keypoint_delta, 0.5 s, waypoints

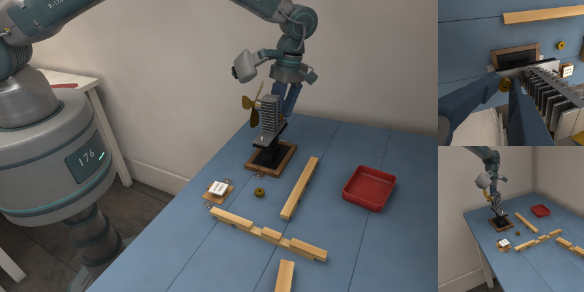R 112 418 713, -23 97 -8, -82 -23 -53, 22. Base. Camera 1340, -7 58 81, 99 12 0

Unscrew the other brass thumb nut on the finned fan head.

R493502511502502498543496441 B500500500
